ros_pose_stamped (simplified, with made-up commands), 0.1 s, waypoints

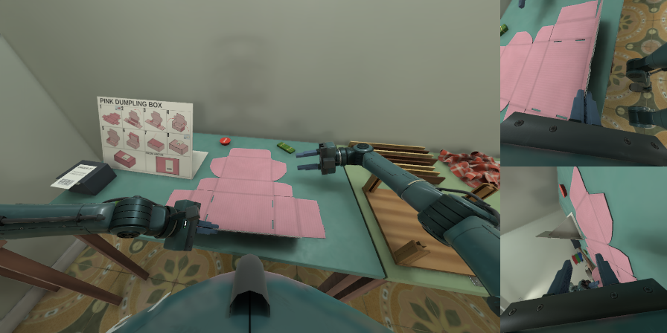R 598 -191 97, 13 95 -27, -22 -24 -95, 44. L 345 105 62, 27 -59 -76, -91 9 -40, 2. Base. Head 0 42. Camera 113 0 510, 74 0 -67, 0 -100 0
right_pose: {position: {x: 0.5985, y: -0.1911, z: 0.0965}, orientation: {x: -0.786, y: 0.127, z: 0.014, w: 0.604}}
right_gripper: {position: 0.0438}
left_pose: {position: {x: 0.3451, y: 0.1047, z: 0.0615}, orientation: {x: 0.584, y: -0.733, z: 0.339, w: 0.083}}
left_gripper: {position: 0.0022}
base: {forward: 0.0000, left: 0.0000, turn_left: 0.000}
head: {pan: -0.001, tilt: 0.734}

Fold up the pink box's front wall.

right_pose: {position: {x: 0.5981, y: -0.1915, z: 0.0959}, orientation: {x: -0.786, y: 0.126, z: 0.014, w: 0.605}}
left_pose: {position: {x: 0.3574, y: 0.1036, z: 0.0655}, orientation: {x: 0.624, y: -0.720, z: 0.259, w: 0.160}}
left_gripper: {position: 0.0000}
base: {forward: 0.0002, left: 0.0004, turn_left: 0.000}
head: {pan: -0.004, tilt: 0.734}
